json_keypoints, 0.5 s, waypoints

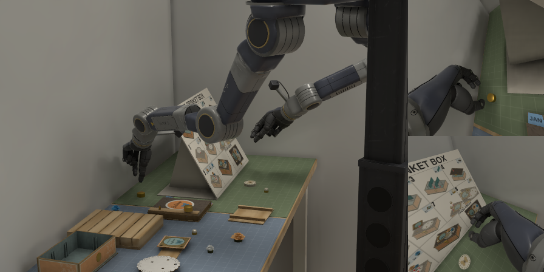R 467 -300 140, 48 43 -76, 65 -76 -1, 15, tips 16 32 124, 24 62 125, 7 62 125, -10 40 66, -21 39 60. L 669 41 68, 14 5 -99, -79 60 -8, 34, tips 15 -22 125, 24 -71 125, 6 -71 125, -10 -40 66, -22 -39 59. Base. Camera -708 1488 678, 60 -77 -24, -79 -61 -2
{"right": {"points": [408.8, -350.6, 231.8, 455.5, -286.4, 140.2, 478.4, -312.9, 139.9], "thumb": [15.6, 31.9, 123.8], "index": [23.9, 62.2, 125.1], "middle": [6.6, 61.7, 124.9], "ring": [-9.7, 40.4, 66.1], "little": [-21.1, 38.7, 59.9]}, "left": {"points": [651.9, 34.7, 186.9, 647.6, 57.7, 66.1, 690.7, 24.8, 70.6], "thumb": [15.1, -21.8, 124.6], "index": [24.1, -71.1, 125.0], "middle": [6.4, -71.3, 125.1], "ring": [-9.9, -40.0, 65.8], "little": [-21.7, -39.0, 59.3]}, "base": [0.0, 0.0, 0.000]}

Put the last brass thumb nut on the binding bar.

{"right": {"points": [409.0, -350.9, 231.5, 455.8, -286.4, 140.1, 478.6, -313.2, 139.6], "thumb": [15.5, 31.7, 123.9], "index": [23.6, 62.5, 125.1], "middle": [6.6, 62.3, 124.8], "ring": [-9.7, 40.5, 66.1], "little": [-20.8, 38.6, 59.9]}, "left": {"points": [646.2, 35.3, 144.9, 642.4, 58.2, 24.2, 684.6, 25.9, 28.5], "thumb": [15.1, -22.8, 124.6], "index": [23.1, -71.1, 125.0], "ring": [-10.0, -39.9, 65.7], "little": [-21.5, -38.9, 59.3]}, "base": [-0.5, 0.2, 0.000]}
